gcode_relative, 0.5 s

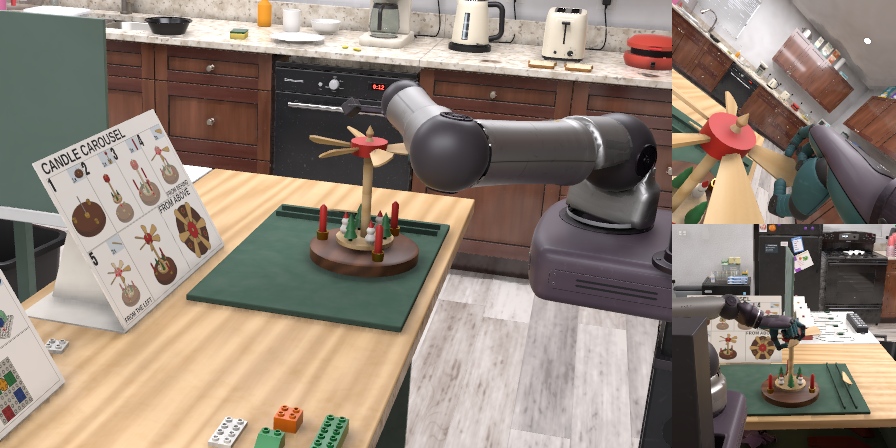R 420 -218 236, 0 -49 -87, 9 -87 48, 21, tips 16 22 107, 17 70 108, 7 45 63, -10 43 56, -22 42 51. Base. Camera -16 1450 689, 31 -89 -33, -94 -35 4

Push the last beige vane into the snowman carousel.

G91 G1 X0.0 Y0.0 Z0.0 A0.0 B0.0 C0.0 S28.6
M100 (thumb) -1.2 -5.0 0.1
M100 (index) -1.0 7.9 0.1
M100 (middle) 0.0 -2.3 7.6
M100 (ring) 0.2 -2.5 6.7
M100 (little) -0.7 -0.3 3.4
